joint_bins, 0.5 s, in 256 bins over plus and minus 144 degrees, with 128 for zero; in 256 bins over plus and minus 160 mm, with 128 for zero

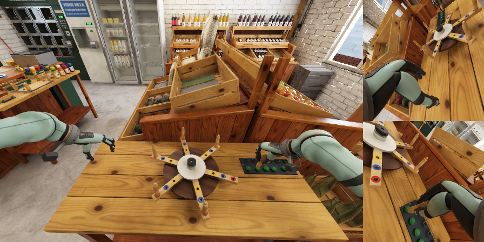R joints 22 65 -10 115 88 -81 32, 467 -316 961, 1 -1 -100, 90 44 0, 8, tips 12 27 106, 18 47 105, 3 48 105. L joints 75 96 -78 113 125 -46 -14, 452 303 1012, 0 0 -100, -63 77 0, 58, tips 13 -3 105, 18 -75 105, 3 -75 105. Torso joints 272. Base. Head 1 32. Camera 133 1 1413, 79 1 -61, 1 -100 0

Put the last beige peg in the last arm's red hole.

134 124 120 138 127 122 135 0 128 128 128 128 128 128 128 128 128 128 128 128 128 128 128 128 187 128 128 128 128 128 128 128 128 128 127 128 128 128 128 128
